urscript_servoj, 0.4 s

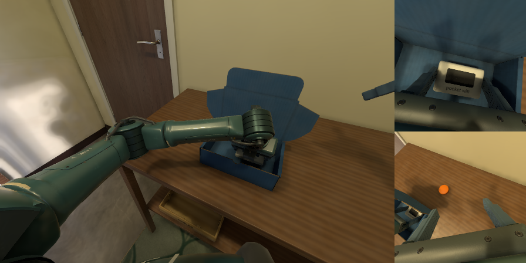R joints 73 48 -32 90 -106 93 -2, 582 -297 254, 57 32 -75, 51 -86 2, 90. L joints 70 12 -75 96 -138 90 67, 516 -33 35, 51 -9 -86, -17 -99 1, 89. Torso joints 260. Base. Head 18 39. Camera 111 26 419, 74 23 -63, 30 -95 0
servoj([1.2740, 0.8410, -0.5638, 1.5625, -1.8516, 1.6172, -0.0384]) # right
rq_move(46) # right
servoj([1.2240, 0.2026, -1.3101, 1.6804, -2.4014, 1.5788, 1.1752]) # left
rq_move(48) # left
set_torso([0.260])
set_base([0.000, 0.000, 0.0000])
set_head([0.3060, 0.6802])

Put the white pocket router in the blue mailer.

servoj([1.2004, 0.2060, -1.3285, 1.6702, -2.4263, 1.5488, 1.1788]) # left
rq_move(13) # left
set_base([0.000, 0.000, 0.0001])
